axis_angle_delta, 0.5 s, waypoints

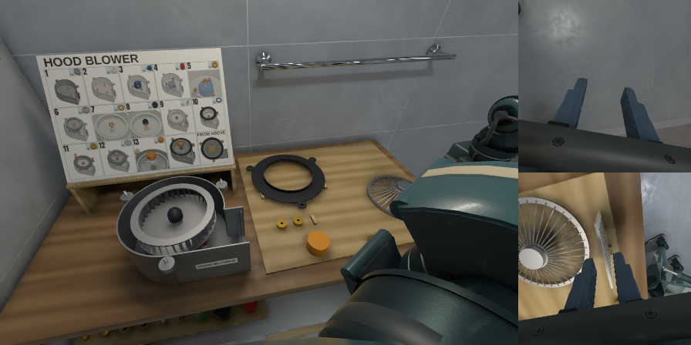R 97 -629 928, 0 0 -100, -89 45 -1, 21. L -144 375 396, -42 -10 -90, -75 59 29, 41. Base. Head -40 40. Camera 95 -54 1313, 59 -49 -64, -64 -77 0

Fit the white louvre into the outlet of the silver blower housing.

right position: 0.0 0.0 -2.8; rotation: 0.58 -0.63 -0.52 0.1
left position: 0.0 0.0 0.0
base: 0.0 0.0 0.0
